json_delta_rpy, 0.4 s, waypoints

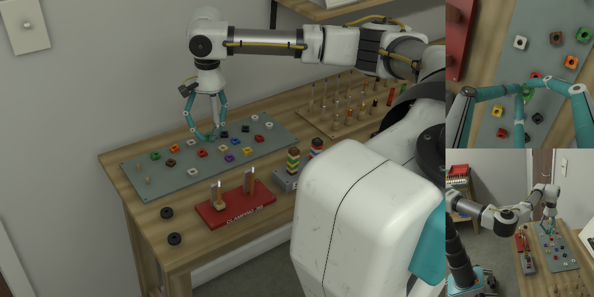R 623 -236 71, -4 1 -100, 94 -33 -4, 14, tips 0 -5 199, 17 9 200, -14 7 200. Camera -102 308 748, 61 -49 -62, -63 -78 -1

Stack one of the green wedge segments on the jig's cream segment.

{"arm": {"position": {"x": -148.4, "y": 92.4, "z": 42.6}, "rotation": {"roll": 0.2, "pitch": 0.7, "yaw": 9.8}, "grip": 0.00, "thumb": {"thumb_x": 0.0, "thumb_y": 1.5, "thumb_z": -0.5}, "index": {"index_x": -4.4, "index_y": -1.8, "index_z": -1.0}, "middle": {"middle_x": 4.1, "middle_y": -1.5, "middle_z": -1.1}}}
